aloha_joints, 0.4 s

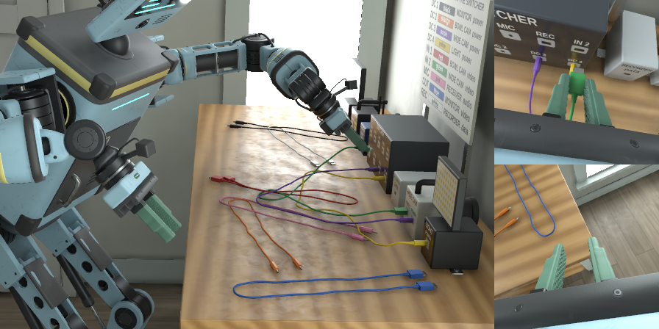R joints 131 96 -91 130 -104 56 28, 483 -414 153, 69 14 -71, 19 -98 0, 30. L joints 132 51 -103 103 -129 74 82, 657 321 125, 66 25 -71, 36 -93 1, 20. Torso joints 351. Base. Camera 1004 -1454 679, -33 89 -33, 93 36 4
[2.301, 0.883, -1.790, 1.800, -2.250, 1.284, 1.433, 0.18, 2.288, 1.677, -1.597, 2.261, -1.824, 0.980, 0.483, 0.28, 0.351, 0.000, 0.000, 0.000]

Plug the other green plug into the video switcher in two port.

[2.272, 0.846, -1.823, 1.697, -2.264, 1.210, 1.424, 0.00, 2.285, 1.677, -1.599, 2.261, -1.826, 0.976, 0.483, 0.28, 0.352, 0.000, 0.000, 0.000]
